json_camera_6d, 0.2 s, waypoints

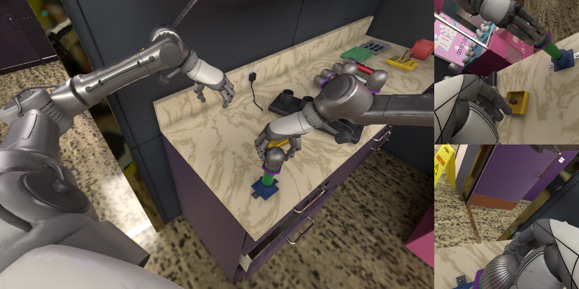R 166 34 607, 0 68 73, -99 -12 11, 45, tips 14 20 134, 25 82 135, 6 81 135, -11 76 132. L -10 -144 702, 9 43 90, -97 -15 16, 60, tips 12 -13 134, 25 -89 135, 6 -89 135, -11 -89 131. Base. Camera 642, 0 -68 -73
{"right": {"position": [0.166, 0.034, 0.607], "rotation": [-0.166, 0.723, -0.670, -0.986, -0.121, 0.114], "gripper": 0.045, "thumb": [0.014, 0.020, 0.134], "index": [0.025, 0.082, 0.135], "middle": [0.006, 0.081, 0.135], "ring": [-0.011, 0.076, 0.132]}, "left": {"position": [-0.010, -0.144, 0.702], "rotation": [-0.205, 0.892, -0.402, -0.975, -0.151, 0.164], "gripper": 0.060, "thumb": [0.012, -0.013, 0.134], "index": [0.025, -0.089, 0.135], "middle": [0.006, -0.089, 0.135], "ring": [-0.011, -0.089, 0.131]}, "base": [0.000, 0.000, 0.000]}

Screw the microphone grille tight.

{"right": {"position": [0.166, 0.034, 0.607], "rotation": [-0.166, 0.723, -0.670, -0.986, -0.121, 0.115], "gripper": 0.046, "thumb": [0.014, 0.020, 0.134], "index": [0.025, 0.082, 0.135], "middle": [0.006, 0.082, 0.135], "ring": [-0.011, 0.076, 0.132]}, "left": {"position": [-0.011, -0.144, 0.702], "rotation": [-0.206, 0.892, -0.402, -0.975, -0.151, 0.164], "gripper": 0.060, "thumb": [0.013, -0.012, 0.134], "index": [0.024, -0.089, 0.135], "middle": [0.006, -0.088, 0.135], "ring": [-0.011, -0.090, 0.131]}, "base": [0.000, 0.000, 0.000]}
